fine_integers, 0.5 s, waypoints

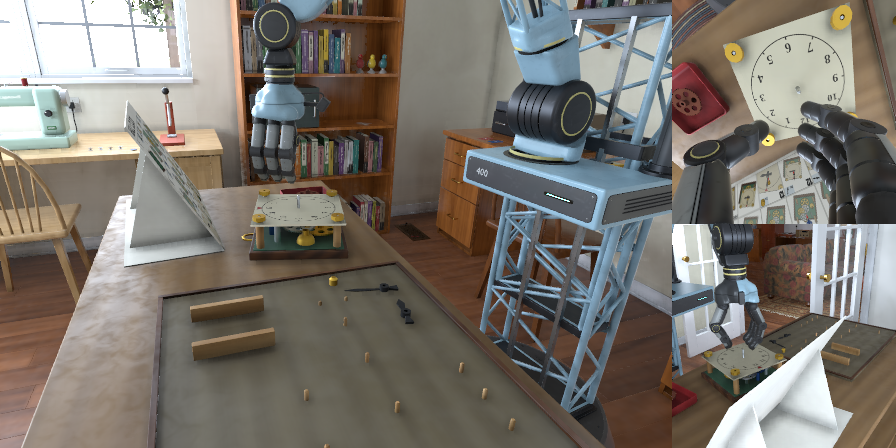R 609 -195 156, 0 0 -100, 65 76 0, 36, tips 0 -31 176, 30 29 178, 0 29 178, -30 29 178. Base. Camera 912 663 396, -42 -83 -38, -89 45 2
60916,-19540,15577,-10841,-29480,34,3641,0,-3117,17567,3034,2896,17825,0,2854,17810,-3034,2924,17792,0,0,0

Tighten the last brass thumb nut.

62402,-22868,15535,2563,-31302,30,3624,0,-3105,17566,3034,2818,17813,0,2928,17809,-3034,2892,17783,-2,-7,-3
